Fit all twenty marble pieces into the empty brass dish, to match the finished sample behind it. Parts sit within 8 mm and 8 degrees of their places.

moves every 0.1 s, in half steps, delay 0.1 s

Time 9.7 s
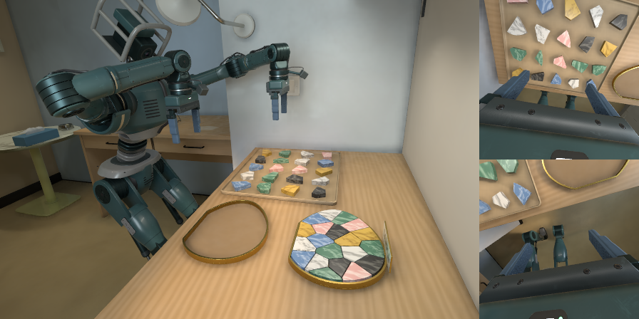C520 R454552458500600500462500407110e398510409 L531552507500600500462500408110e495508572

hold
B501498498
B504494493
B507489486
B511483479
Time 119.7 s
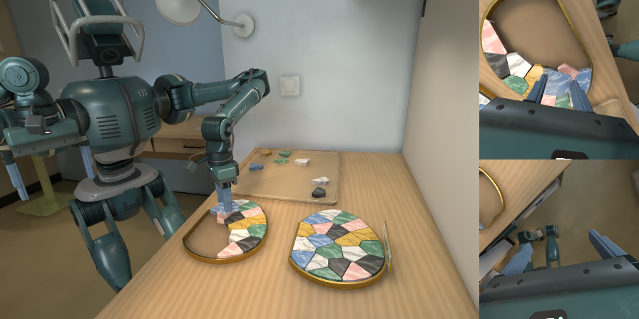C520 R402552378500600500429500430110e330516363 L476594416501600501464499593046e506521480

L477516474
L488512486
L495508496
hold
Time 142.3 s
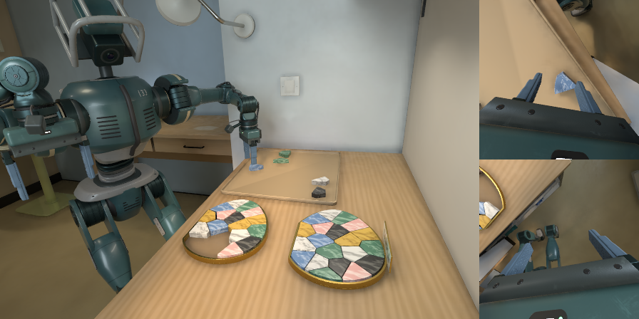C520 R402552378500600500429500430110e330515363 L503596512500600499469501595065e474538583

L507514519502498499500
L502508507
hold
L500500500
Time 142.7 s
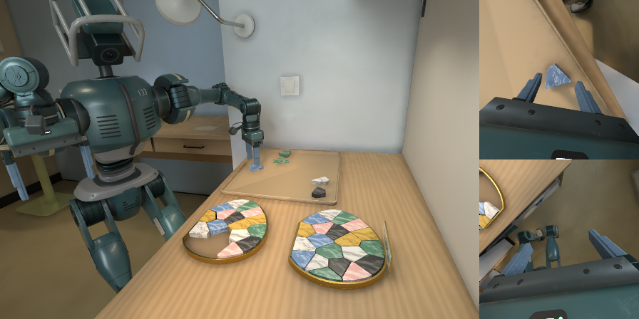C520 R402552378500600500429500430110e330515363 L504599516501600500467501594065e473538584

hold
L502502501
L502514499
L502524499
L502522501
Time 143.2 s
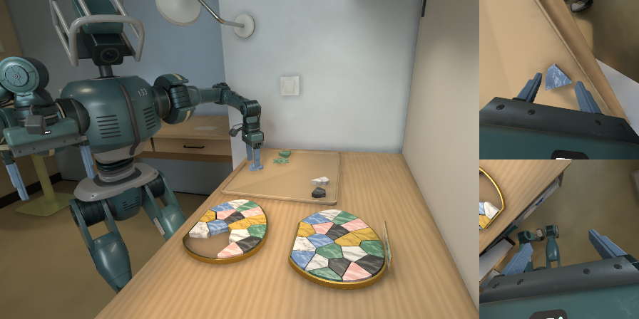C520 R402552378500600500429500430110e330515363 L505601515501600500467501594065e473537584

L500512500502500501496
hold
L500502500
L500502500498500499496
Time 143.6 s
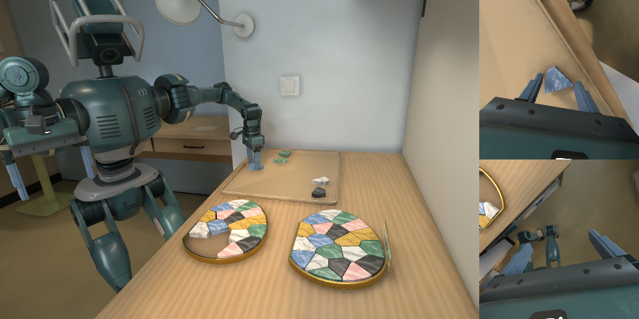C520 R402552378500600500429500430110e330515363 L505603515500600501467500595061e474537583

L500500500
L498500499500500500496
hold
L500500500500500500496
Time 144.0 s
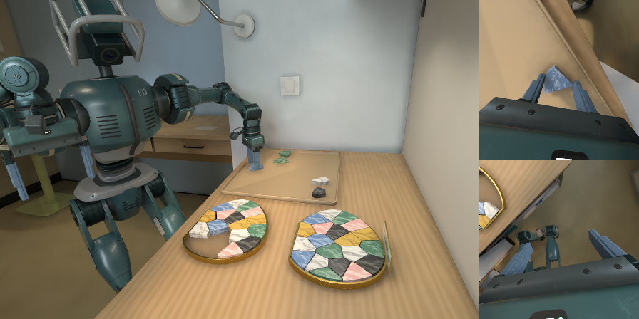C520 R402552378500600500429500430110e330515363 L505603515501600500467500594054e474537584

hold
hold
L500498500
L500486500
L499470498500502500500
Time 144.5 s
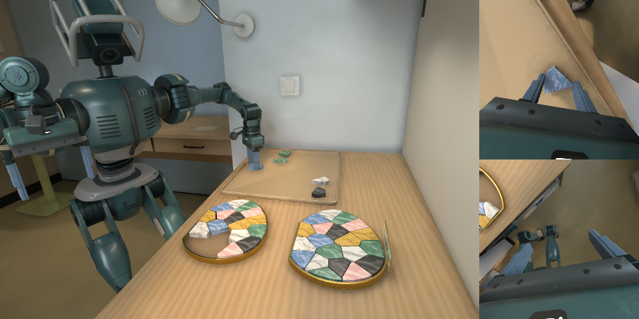C520 R402552378500600500429500430110e330515363 L505602515501600500467500594054e474537584

L494462486500506500500e508506494
L490460470500512500500e522504488
L483466445500520500500e550492471
L475478423500528500500
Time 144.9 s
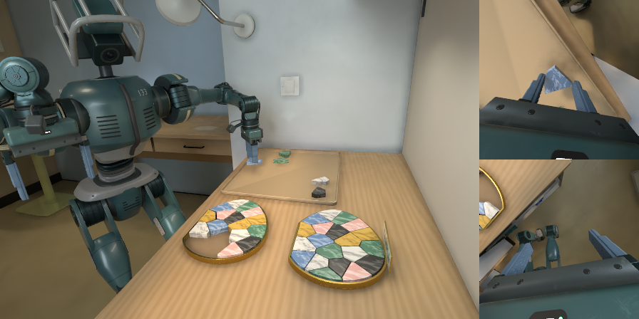C520 R402552378500600500429500430110e330516363 L502594508501600500476500597054e479537580

L468490407502534501500
L461496394500540500500
L461500388500542500500
L462500386498542501500
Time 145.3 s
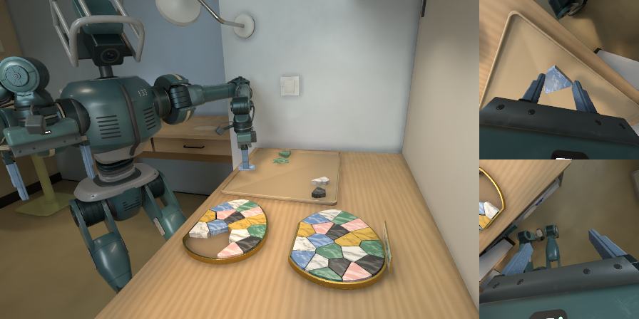C520 R402552378500600499429500430110e330516363 L494592486501600501506499600054e501529560

L461500388498542501500e570462367
L461500388498542499500
L462498386500542500500
L462498386499542502500
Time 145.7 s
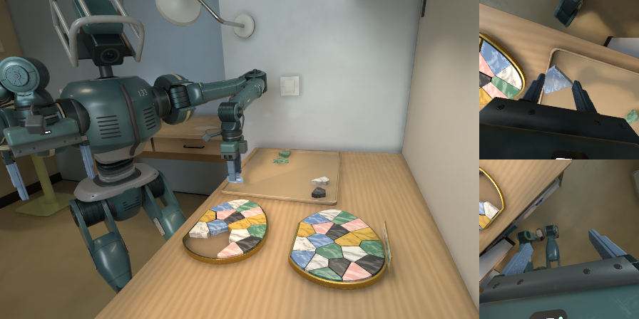C520 R402552378500600499429500430110e330516363 L485593461501600501537499593054e514523528

L462500386498542501500
L462500386498542501500e495492371
L462500386498542499500e484494374
L464498385498542499500e475498384
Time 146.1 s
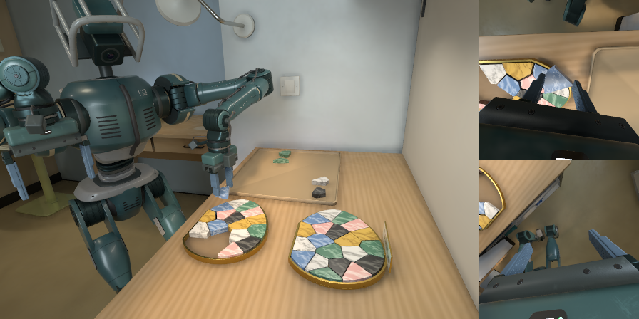C520 R402552378500600499429500430110e330515363 L476593436501600501565499576054e513521499

L463498386498542501500e465502389
L463500386498542501500
L466504393498540499500
L469510403498536499500
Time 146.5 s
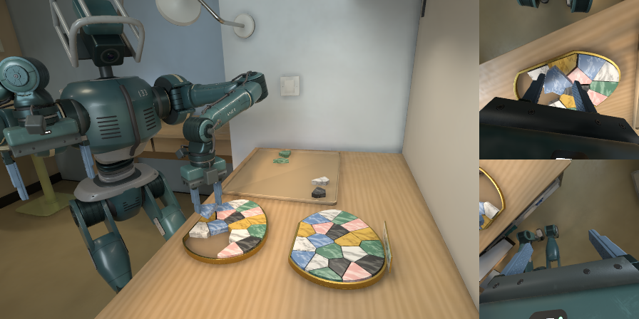C520 R402552378500600500429500430110e330516363 L467593412500600501586499552054e504523475

L476514422498528499500
L484518443498520499500
L494516465498514501500
L499514481
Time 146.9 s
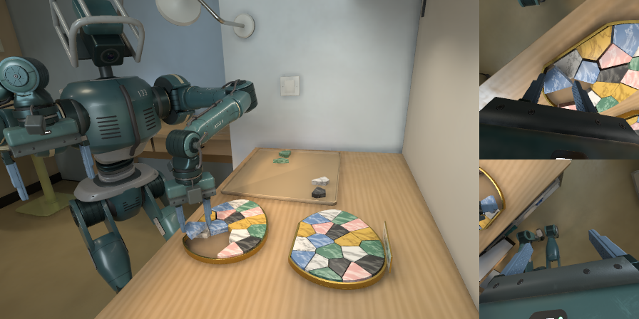C520 R402552378500600500429500430110e330516363 L462597399500600500593500536054e496527464

L500508492498502499500
hold
hold
hold
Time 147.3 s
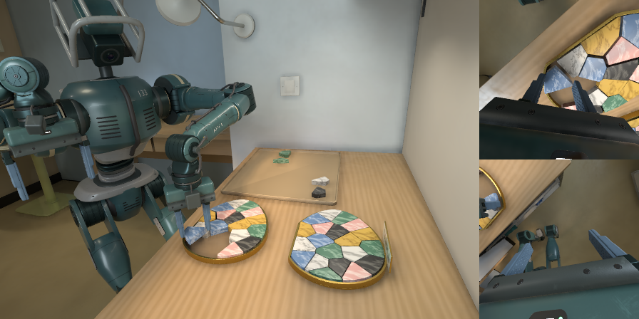C520 R402552378500600500429500430110e330516363 L462598398500600500594500535054e496528464

L502502501
L502506501
L501510502
L501512502e500500500
L498514501500502500500e499502498
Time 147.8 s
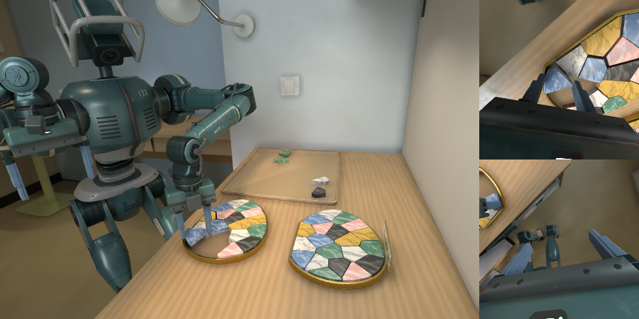C520 R402552378500600500429500430110e330516363 L462600398500600500593500536054e496529464

L493512502e499506498
L495508503500502500500e498504499
L498504501500502500510
L500498500500500500506
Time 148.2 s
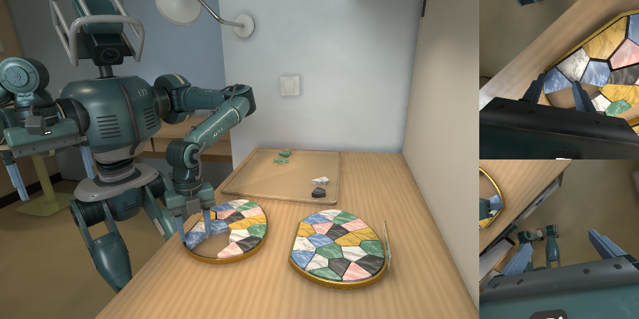C520 R402552378500600500428500430110e330516363 L461602399500600500594500534058e496529464

L500498500
hold
hold
hold
L500486500
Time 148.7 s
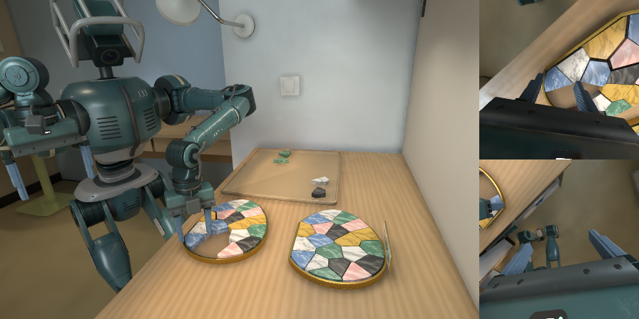C520 R402552378500600500429500430110e330516363 L461602399500600500594500534060e496529464

L501470502500500500496
L508460515500498500500
L516460530500494500500
L530474553500488500496e537478551
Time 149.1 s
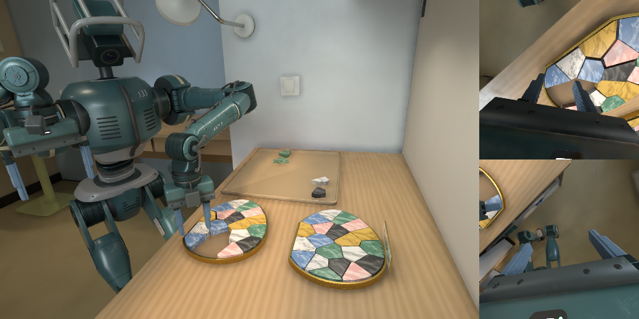C520 R402552378500600500429500430110e330516363 L462595401500600500593500536056e498525467

L542488574499482502500e546478570
L551498593499478502496
L557502607500476500500
L560500610500474500496
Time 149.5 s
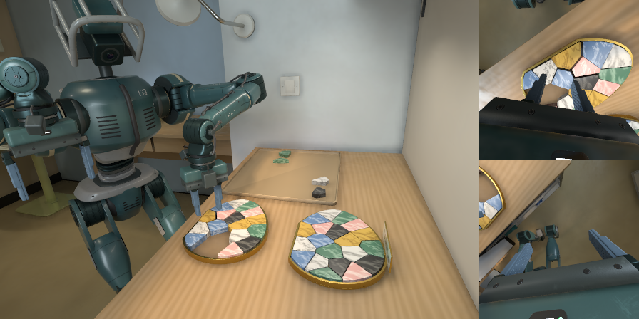C520 R402552378500600500429500430110e330516363 L472593419500600499587501549048e510522487

L562500613502474501500
L562500613502474501500e520496625
L562500613502474501500e509496630
L562500613502476499500
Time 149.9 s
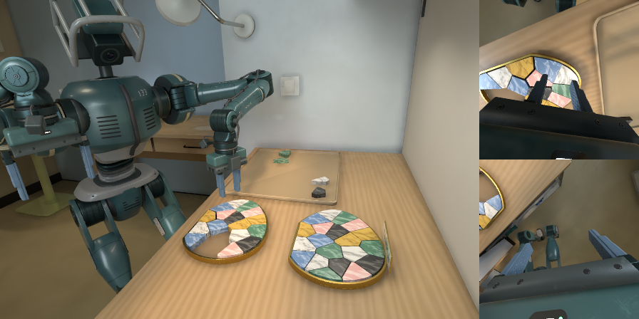C520 R402552378500600500429500430110e330515363 L486592443500600498576501565044e515522516

L562500613502476499500
L562502613502474501497
L562502613502474501500
L562500611502474501500
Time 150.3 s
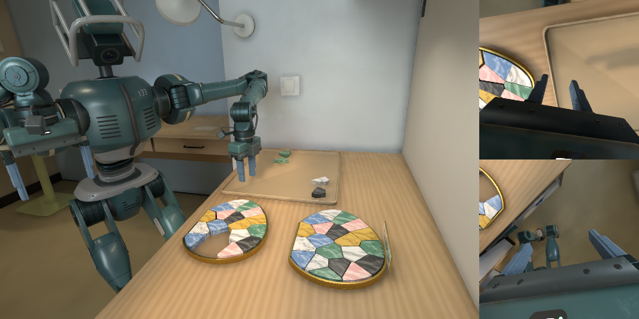C520 R402552378500600500429500430110e330516363 L500593468500600499562501579041e509526546

L562500611502474501500
L564500613501476498500
L564500613501476498500
L562500613502474501500
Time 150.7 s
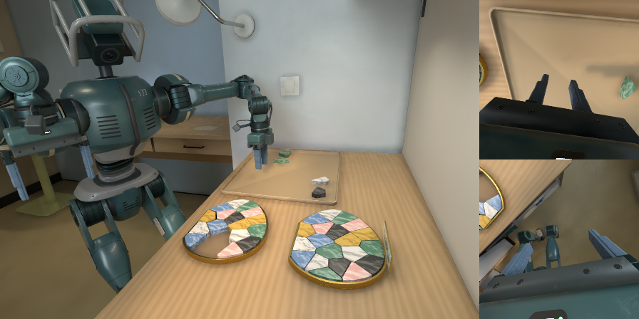C520 R402552378500600500429500430110e330516363 L514593493500600499545501589041e494532569

L560502610502474501500e438524554
L556510605502476501500e448526541
L553518593501478498500
L544520576501482498500
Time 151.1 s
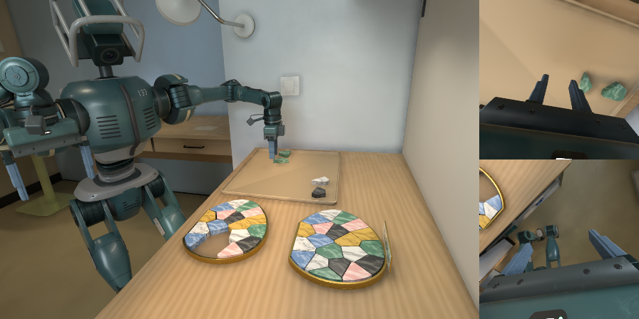C520 R402552378500600500429500430110e330516363 L527594516500600499528501596041e482536579

L531520557502488501500
L519516533502492501500
L510514516
L505508506
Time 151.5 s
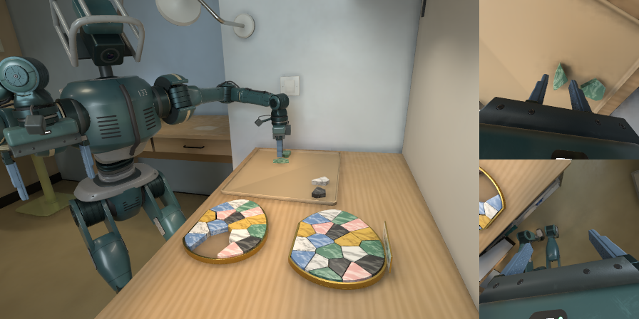C520 R402552378500600500429500430110e330516363 L533598527500600499519501598041e480536580

L501502502501500498500
L500500500
hold
hold
